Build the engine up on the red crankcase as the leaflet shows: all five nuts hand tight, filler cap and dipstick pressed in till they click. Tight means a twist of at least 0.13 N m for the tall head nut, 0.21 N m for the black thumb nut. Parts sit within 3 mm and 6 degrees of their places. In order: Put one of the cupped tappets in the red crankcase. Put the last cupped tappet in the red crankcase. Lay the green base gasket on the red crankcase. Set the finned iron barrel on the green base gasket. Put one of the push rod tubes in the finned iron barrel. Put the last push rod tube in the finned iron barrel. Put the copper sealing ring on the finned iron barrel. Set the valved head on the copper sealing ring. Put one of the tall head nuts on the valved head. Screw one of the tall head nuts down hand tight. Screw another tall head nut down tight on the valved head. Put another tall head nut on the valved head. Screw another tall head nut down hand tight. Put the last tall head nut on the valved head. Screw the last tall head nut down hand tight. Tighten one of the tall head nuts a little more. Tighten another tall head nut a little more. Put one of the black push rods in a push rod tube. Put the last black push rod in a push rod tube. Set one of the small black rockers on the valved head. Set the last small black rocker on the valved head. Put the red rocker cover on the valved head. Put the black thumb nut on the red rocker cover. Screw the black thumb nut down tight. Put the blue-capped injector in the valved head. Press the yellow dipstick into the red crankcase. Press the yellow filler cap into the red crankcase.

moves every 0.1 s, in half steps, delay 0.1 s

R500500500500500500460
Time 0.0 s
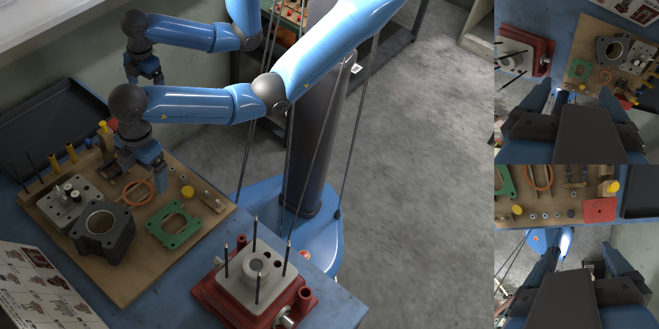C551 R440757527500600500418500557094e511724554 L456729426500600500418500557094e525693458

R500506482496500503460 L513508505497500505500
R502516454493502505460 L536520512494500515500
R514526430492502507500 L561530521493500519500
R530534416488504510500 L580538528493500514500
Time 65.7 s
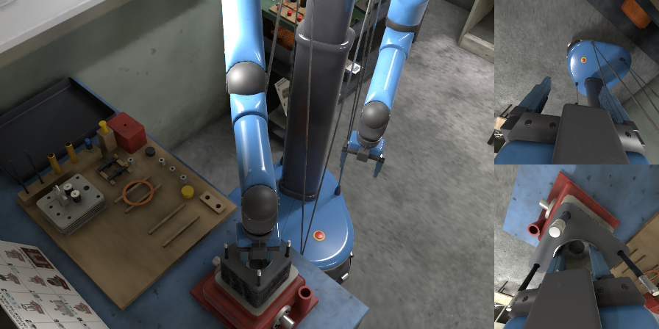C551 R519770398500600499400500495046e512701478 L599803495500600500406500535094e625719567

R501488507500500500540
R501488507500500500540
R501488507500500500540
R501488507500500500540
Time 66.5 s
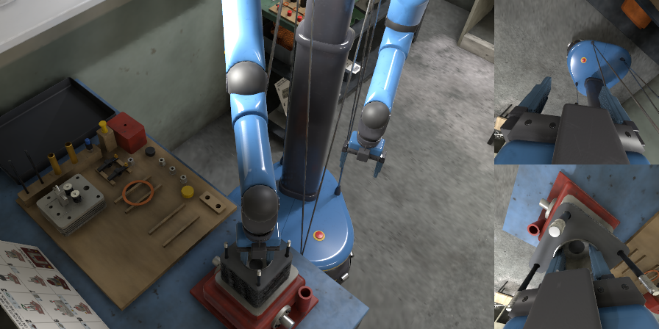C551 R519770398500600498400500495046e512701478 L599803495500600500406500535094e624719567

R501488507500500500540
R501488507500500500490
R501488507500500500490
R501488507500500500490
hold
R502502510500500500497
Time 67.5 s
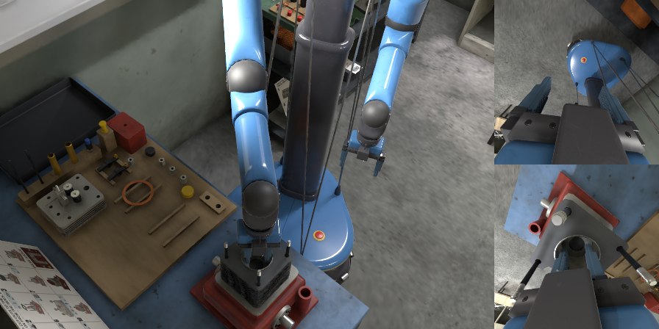C551 R520769398500600498400500495033e512702479 L599803495500600500406500535094e624719567

hold
hold
R499498502
R498496499
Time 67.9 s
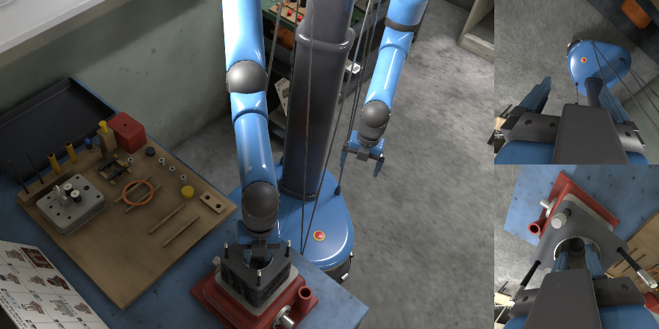C551 R520769398500600498400500495033e512702479 L599803496500600500406500535094e624719567

R499476497
R499450497
R500434500502500501500
R500428500
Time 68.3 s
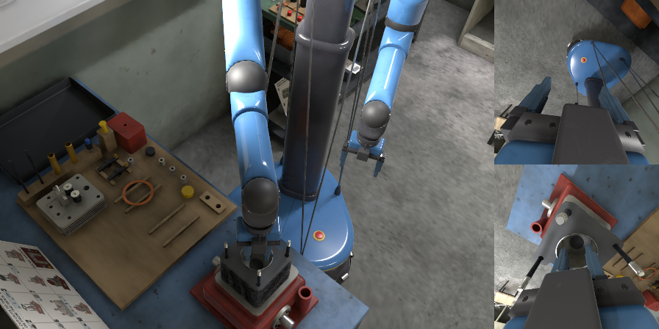C551 R519762398500600498400500495033e512702479 L599803495500600500406500535094e624719567

R501424498
R496428500500500500503
R472456519497504501500
R445486541495508502500
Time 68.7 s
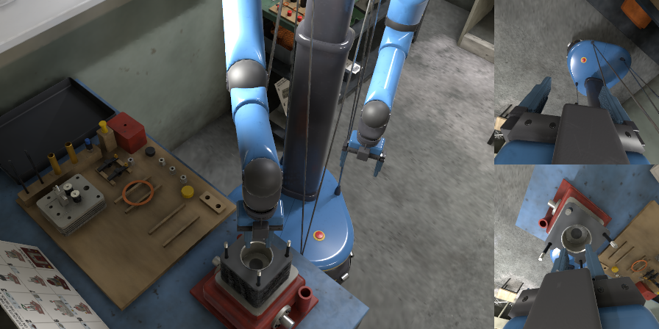C551 R519746398500600497400499495033e511703479 L599803496500600500406500535094e624719567

R426508556494512503500
R416516562491514504500
R414520566491514504500
R417520565491512504500
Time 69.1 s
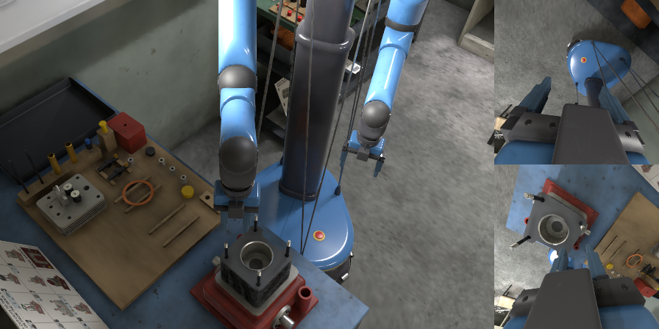C551 R504747408497600492400498504036e505714489 L599803495500600500406500535094e624719567

R418520563491512504500
R418520563491514504500
R418520563491514504500
R417520565491514504500
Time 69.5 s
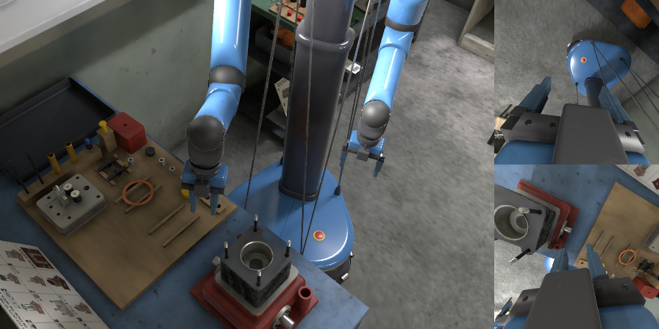C551 R483752424493598484401496515036e497727507 L599803495500600500406500535094e624719567

R415518564491514504500
R418518563491512504500
R418518563491512504500
R418518563491514504500
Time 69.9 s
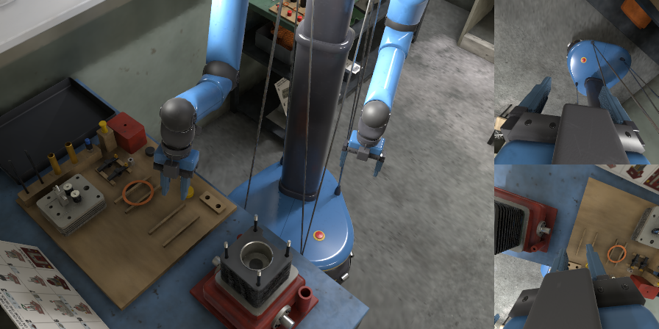C551 R465756437489597478403495525036e494733521 L599803496500600500406500535094e624719568

R418518563491514504500
R418518563491514504500
R416518562491514504500
R418518563491514504500
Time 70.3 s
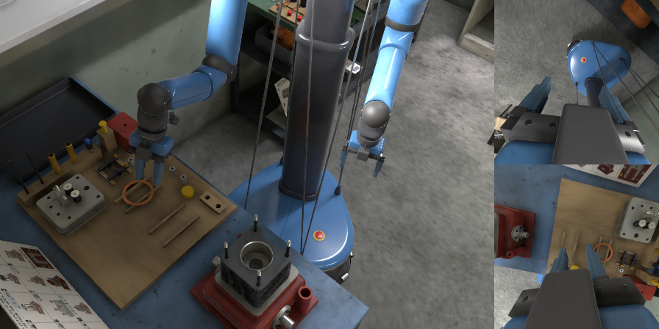C551 R446760451484595472407495535036e493736532 L599803496500600500406500535094e624719567

R418518563490514506500
R418518563490512506500
R417518565491512504500
R415518564491514504500
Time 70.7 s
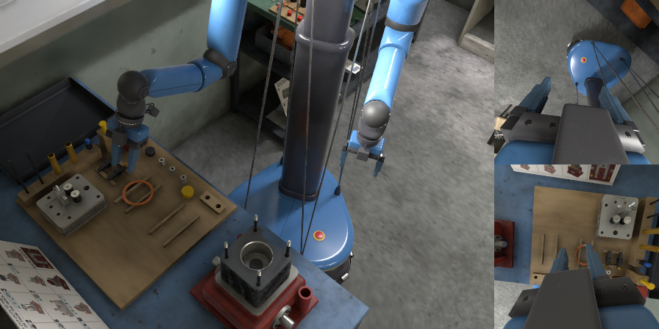C551 R430764463479592467410495544036e492737538 L599803496500600500406500535094e624719567

R415518564491514504500
R418518563491514504500
R418516563490514506500
R418516563490514506500
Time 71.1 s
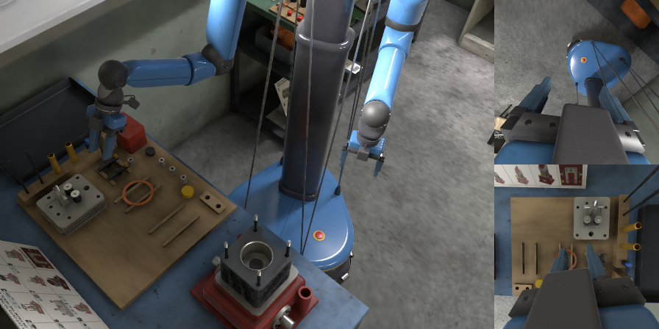C551 R408768478472588462416496554036e489737542 L599803496500600500406500535094e624719567

R417516565491514504500
R415516564491514504500
R418518563491514504500
R425522558491514504500
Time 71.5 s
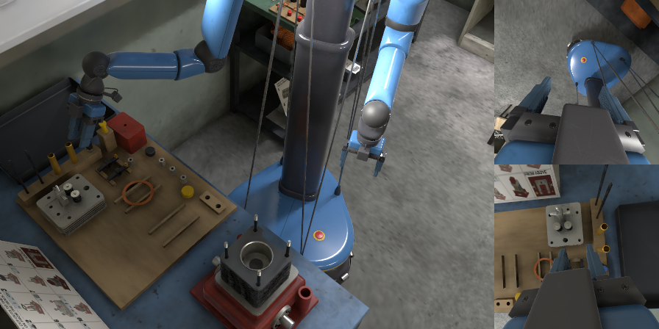C551 R390772492466584459422498562036e483736544 L599803496500600500406500535094e624719568

R445528541494510503500
R470534523
R489530508
R499518502
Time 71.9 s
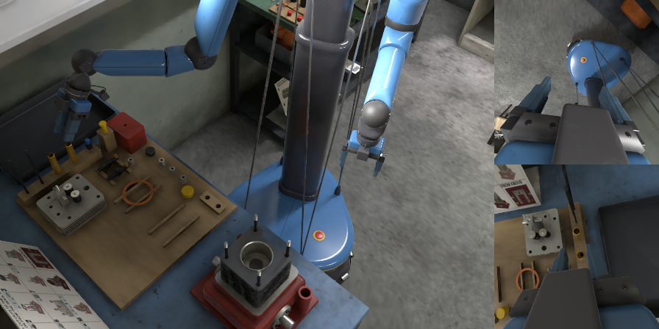C551 R379779500462582458425500567036e479735545 L599803496500600500406500535094e624719568

R500510500
hold
R500502500
hold
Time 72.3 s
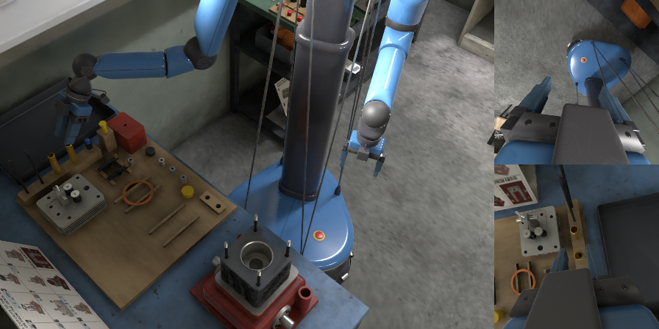C551 R379781500462582458426500567036e479735545 L599803495500600500406500535094e624719567

hold
hold
hold
R502516501
R502532501497502501500
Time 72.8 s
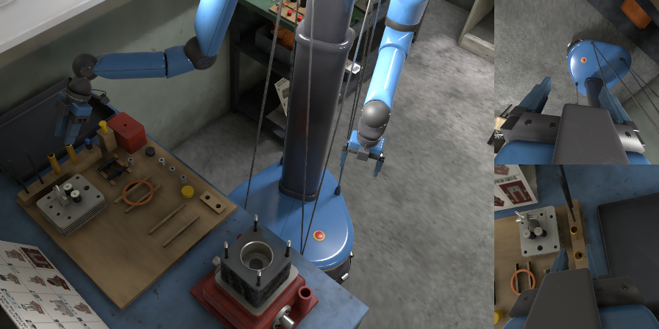C551 R379781500462582458426499567036e479735545 L599803496500600500406500535094e624719567

R502534501
R502528501
R502516501
hold
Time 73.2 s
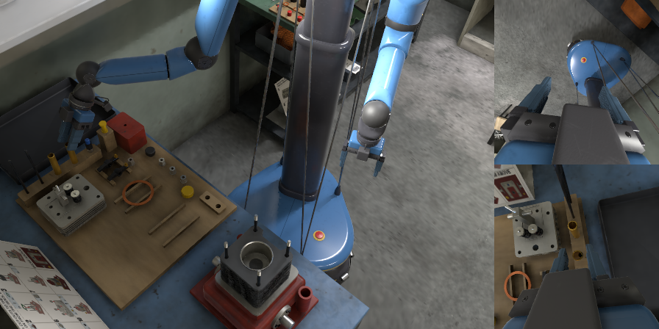C551 R379788500461582457426500567036e479735545 L599803496500600500406500535094e624719567

hold
R500500500500500500463
hold
hold
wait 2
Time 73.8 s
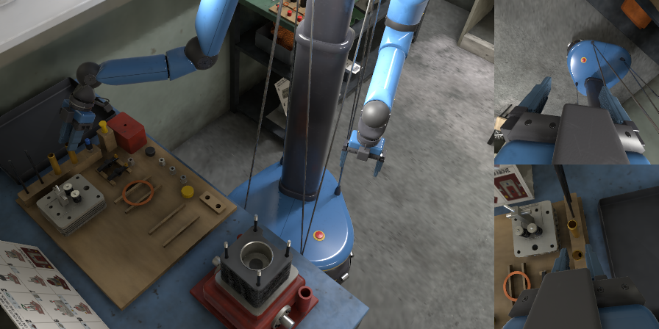C551 R379789500461582457426500567019e479735545 L599803496500600500406500535094e624719567

hold
hold
hold
R502470501
R502438501
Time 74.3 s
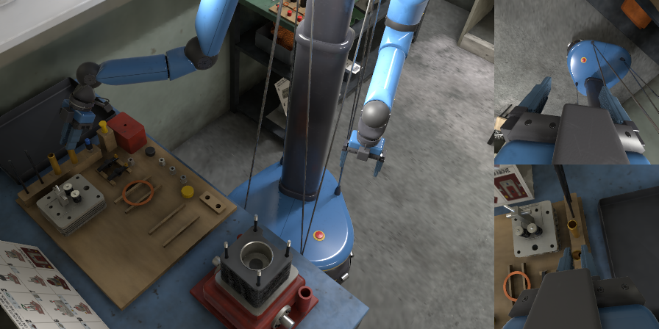C551 R379786500461582457426500567019e480735545 L599803496500600500406500535094e624719567

R500418500
R503408499
R516404495499500502500
R534412486496500503500
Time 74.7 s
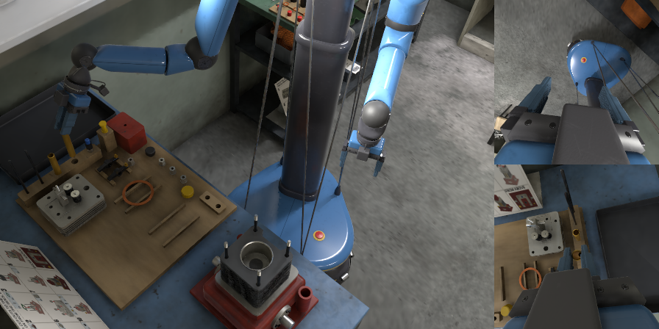C551 R381767500461581457426500568019e480735545 L599803496500600500406500535094e624719567

R564436477
R589458467
R602474465497500501500
R603482463496500503500
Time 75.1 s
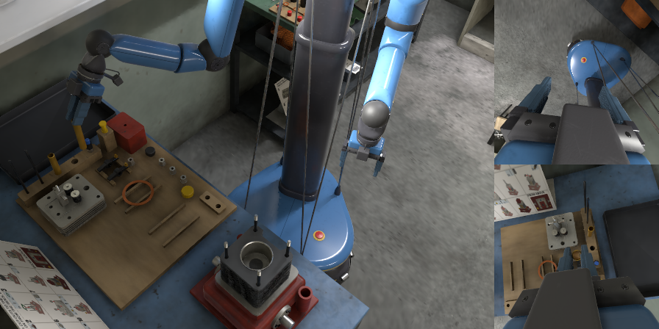C551 R395757495460581457427500568019e488737546 L599803496500600500406500535094e624719567

R604488464495498504500
R605492462495498504500
R603494463496500503500
R603496463497500501500
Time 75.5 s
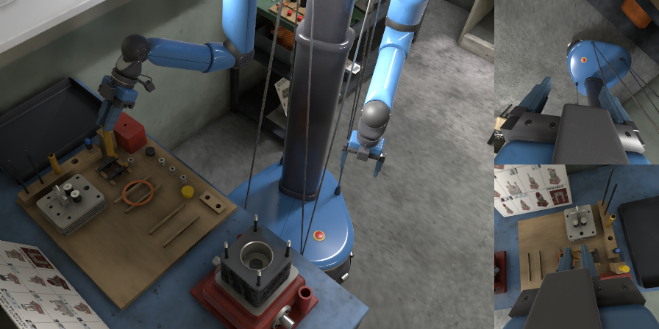C551 R421754487457578454427499568019e509739554 L599803496500600500406500535094e624719567

R603496463497498501500
R602498465496498503500
R602500465495500502500
R603500463
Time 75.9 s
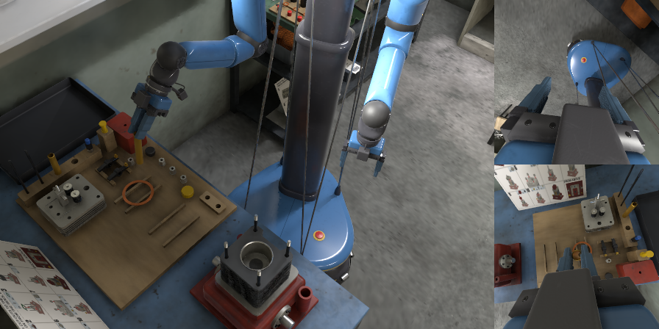C551 R441754480456576453426499568019e515737563 L599803495500600500406500535094e624719567

R603498463497498501500
R602498460496498503500
R601500458
R600502455497500501500
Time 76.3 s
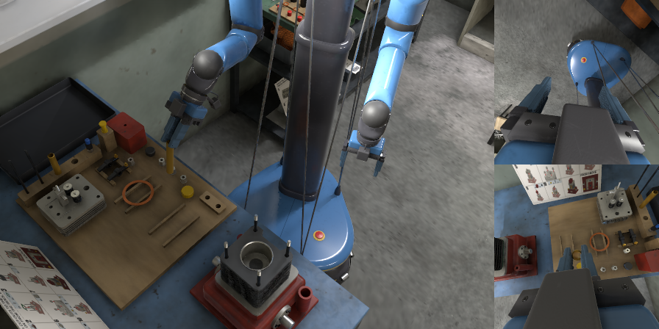C551 R467754471455574451426500568019e510736574 L599803496500600500406500535094e624719567

R597500451497500501500
R598500450496498503500
R597500447
R596500446497500501500
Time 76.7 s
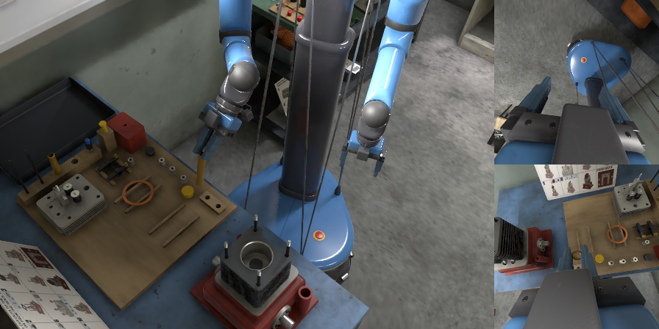C551 R488754461453572449426500567019e502738566 L599803496500600500406500535094e624719567

R593498442
R591498437499500502500
R587500432
R584500429497498501500
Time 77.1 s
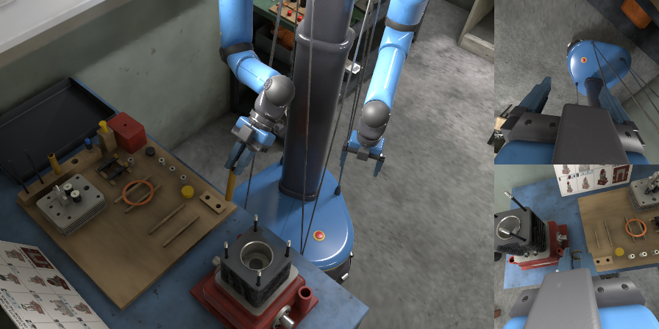C551 R506754450452571448427500568019e504739552 L599803496500600500406500535094e624719567

R578498423497498501500
R572498418497500501500
R566498412497500501500
R564498412497498501500
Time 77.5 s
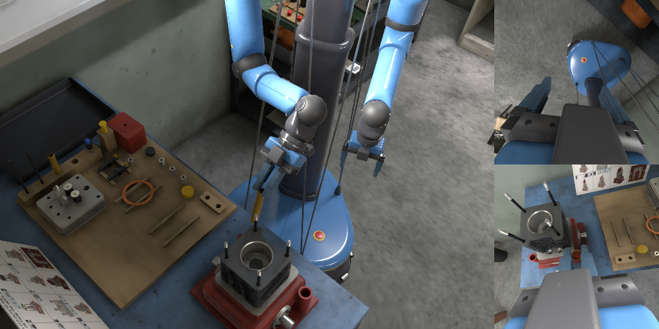C551 R523754433451569447427500568019e514736534 L599803496500600500406500535094e624719567

R561498412497498501500
R557500417
R539512434
R516524456497498501500
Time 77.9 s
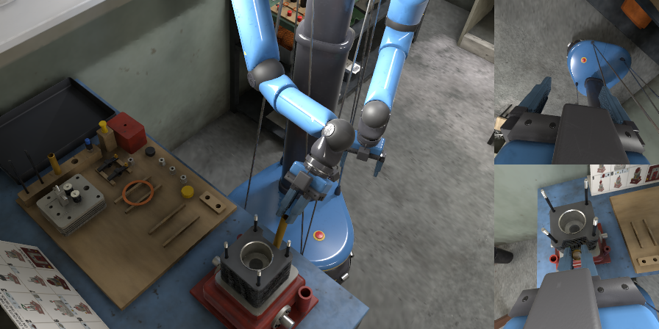C551 R537754415450568446427500568019e525729516 L599803495500600500406500535094e624719567

R500524478
R496518491500500500500
R495510497
R496504498
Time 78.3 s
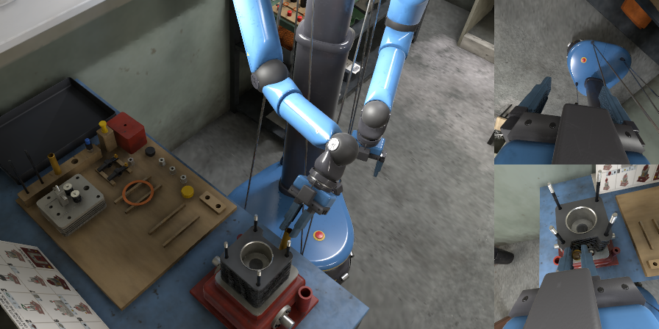C551 R537759410450567445426500568019e527726512 L599803496500600500406500535094e624719567

hold
hold
hold
R499500502
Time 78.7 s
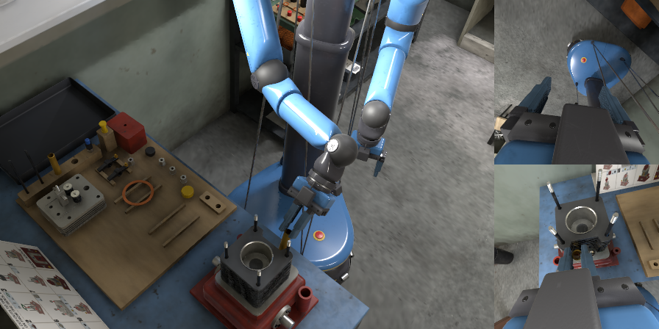C551 R537759410450568446426500568019e527726511 L599803495500600500406500535094e624719567

hold
hold
hold
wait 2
R498502499501500498500
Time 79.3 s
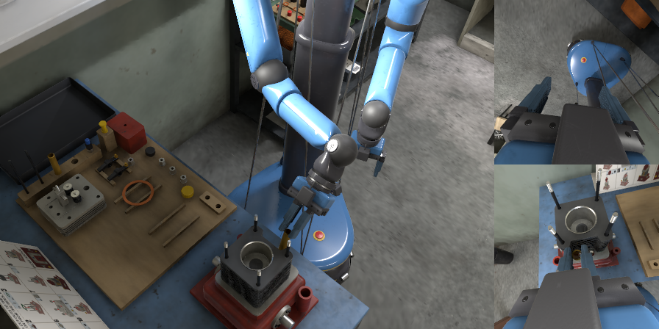C551 R537759410450568446426500568019e527726512 L599803495500600500406500535094e624719567

R496506498
R496506498499500497500
R498506499
R497504496500500500500
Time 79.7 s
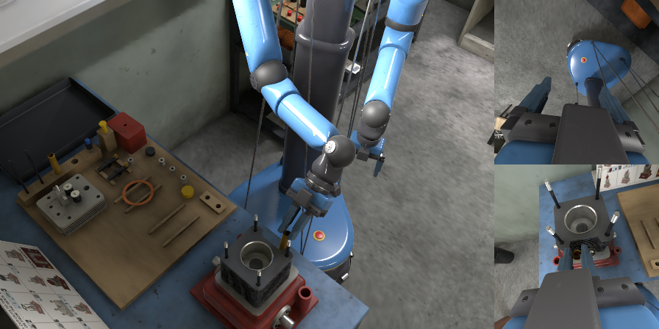C551 R536761410452568446426502568019e527726511 L599803495500600500406500535094e624719567

R494502495
R491500491505500496500
R490502488510500489500
R493502492513500489500
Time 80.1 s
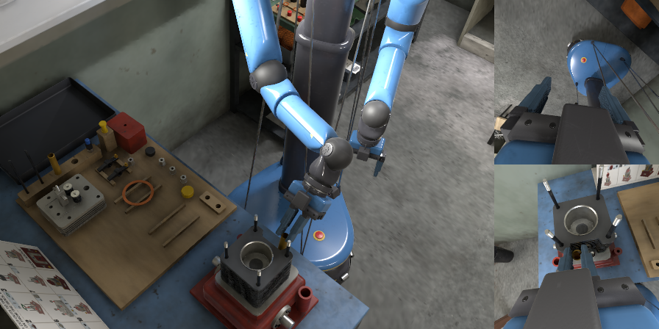C551 R535761408454572449427501568019e526725509 L599803496500600500406500535094e624719567

R496504495510500489500
R494504495509500491500
R492502494509500491500
R493502492509500491500
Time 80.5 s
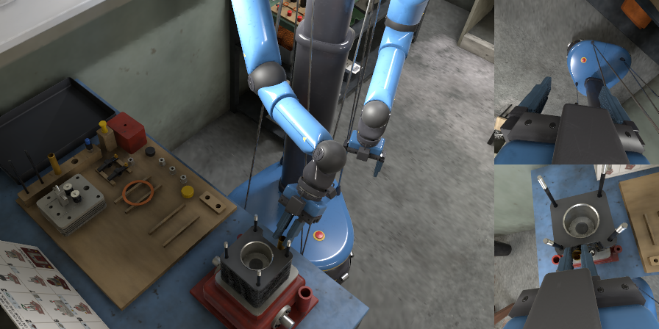C551 R534762406459579454427501568019e525724507 L599803495500600500406500535094e624719567

R493504492508500493500
R496502495
hold
hold
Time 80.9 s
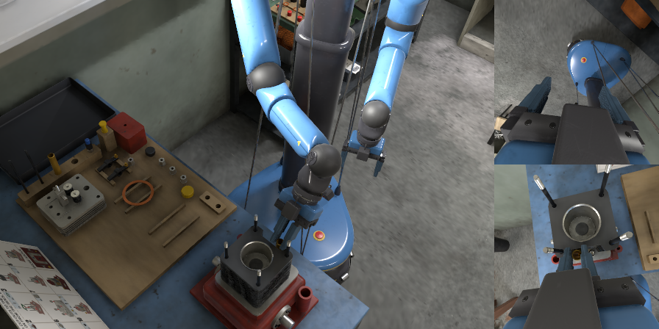C551 R533763405462582458427501568019e525722504 L599803495500600500406500535094e624719567

hold
R500500500500500500510
R500500500500500500505
hold
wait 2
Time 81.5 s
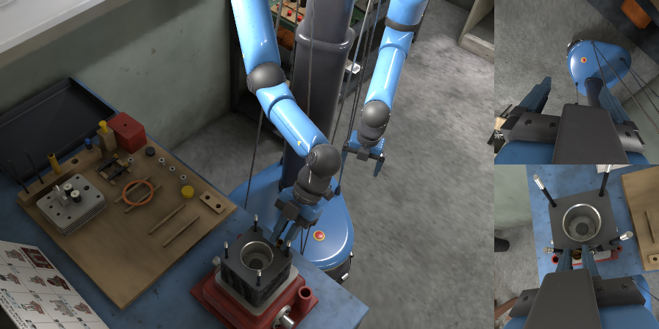C551 R533763405462582458427501568029e525722504 L599803495500600500406500535094e624719567

hold
hold
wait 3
R503474508
R503454520
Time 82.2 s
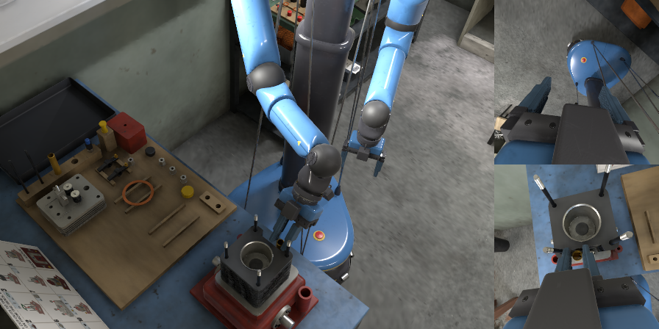C551 R533762405462582458427501568024e525723504 L599803495500600500406500535094e624719567

R492464550
R476488580500500500512
R462502595
R454508598
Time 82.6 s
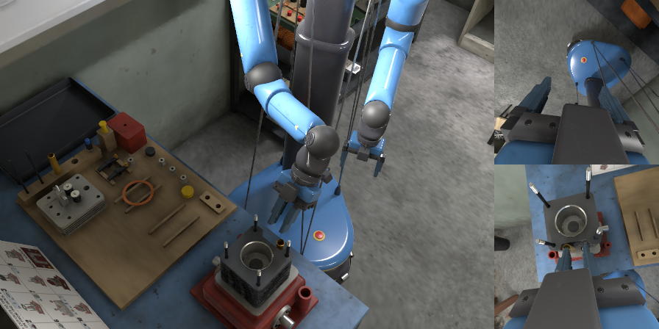C551 R530756418462582457426502568024e520730516 L599803495500600500406500535094e624719567

R439510588
R425512576
R414512566
R411512559
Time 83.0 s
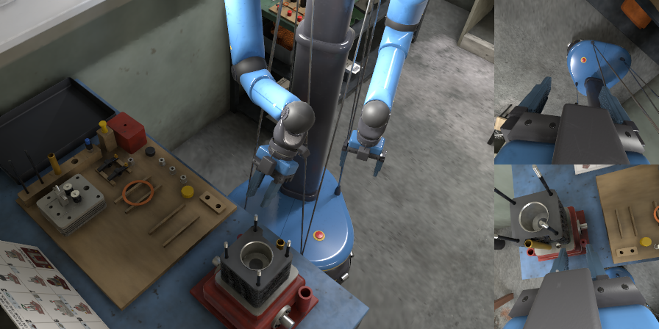C551 R517758434463582457426502568036e513736530 L599803496500600500406500535094e624719568

R407512553
R404512550
R404510547
R403510544501500503500
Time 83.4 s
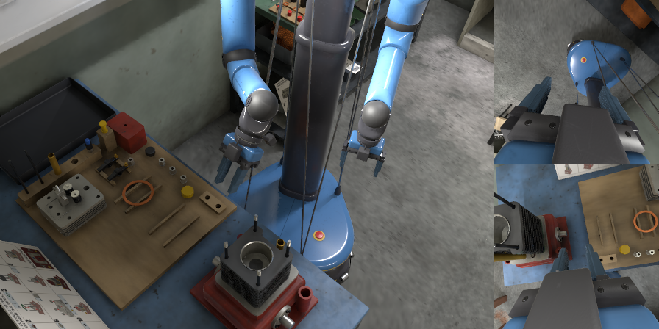C551 R494761447463582457426502568036e505739548 L599803496500600500406500535094e624719568

R401510543
R402510541
R401510539
R399512538
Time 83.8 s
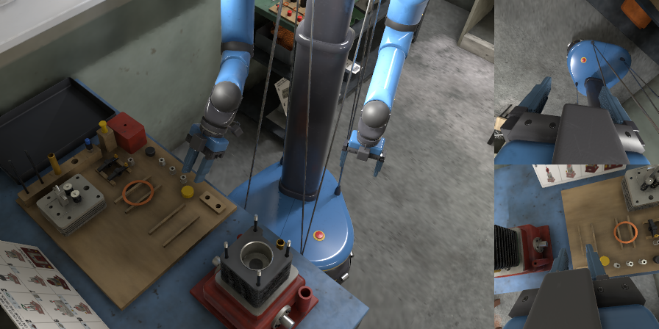C551 R475763455462582458426501567036e505739556 L599803496500600500406500535094e624719568

R399512538
R400510536
R398510535
R398510535
